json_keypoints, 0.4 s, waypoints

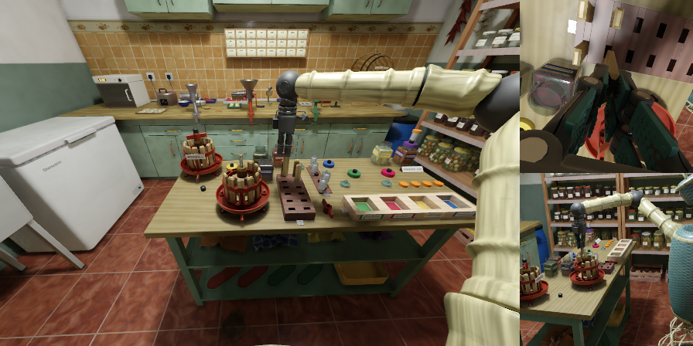R 736 -204 188, 0 0 -100, -98 20 0, 9. Base. Head -9 33. Camera 138 -14 488, 83 -13 -54, -16 -99 0
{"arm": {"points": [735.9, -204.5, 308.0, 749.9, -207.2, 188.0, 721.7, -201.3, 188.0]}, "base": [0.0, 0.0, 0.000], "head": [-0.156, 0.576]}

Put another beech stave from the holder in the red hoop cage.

{"arm": {"points": [735.5, -193.5, 372.8, 743.9, -198.9, 252.8, 726.4, -189.3, 252.8]}}
